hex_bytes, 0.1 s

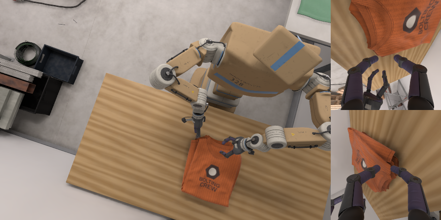R 185 1080 -30, 6 74 -66, -5 67 74, 23, tips 0 -21 145, 0 19 145. L 320 1021 -104, -42 89 -17, -37 -34 -87, 36, tips 0 27 146, 0 -26 146. Base. Camera 1216, 0 99 10, 100 0 0

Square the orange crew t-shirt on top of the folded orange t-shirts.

81687182684A7E57DFC0A8008008008008008007BB7E38598077C7801B57800800800800800800800800800
